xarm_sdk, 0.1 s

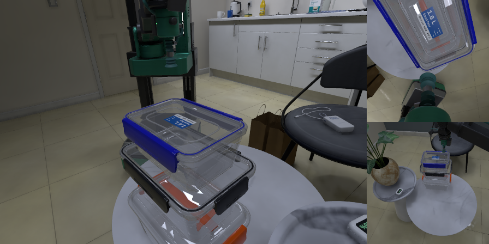R 901 339 409, 0 0 -100, 62 -78 0, 40. Camera 1295 444 491, -87 -20 -44, -19 98 -6
arm.set_servo_cartesian([900.9, 338.7, 409.2, -179.9, 0.1, 38.6])
arm.set_gripper_position(850)

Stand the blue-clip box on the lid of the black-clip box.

finish()
